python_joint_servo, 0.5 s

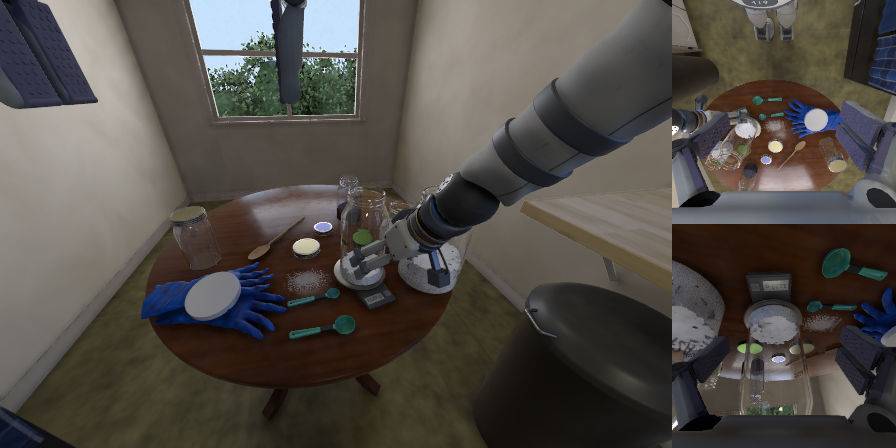R joints 164 7 8 120 37 -4 -51, 451 -155 147, 49 22 -85, -29 95 8, 120. L joints 168 14 70 72 -28 -110 58, 274 62 451, 0 0 -100, 0 100 0, 120. Torso joints 430. Camera 108 -11 460, 85 -11 -52, -13 -99 0
right.servo_j([2.862, 0.117, 0.133, 2.101, 0.650, -0.071, -0.883])
right.gripper.move(0.120)
left.servo_j([2.941, 0.236, 1.216, 1.262, -0.482, -1.914, 1.011])
left.gripper.move(0.120)
torso.move(0.430)

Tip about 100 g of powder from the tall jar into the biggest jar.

right.servo_j([2.636, 0.640, 0.409, 2.350, 0.248, 0.673, -0.950])
left.servo_j([2.943, 0.235, 1.217, 1.260, -0.482, -1.917, 1.011])
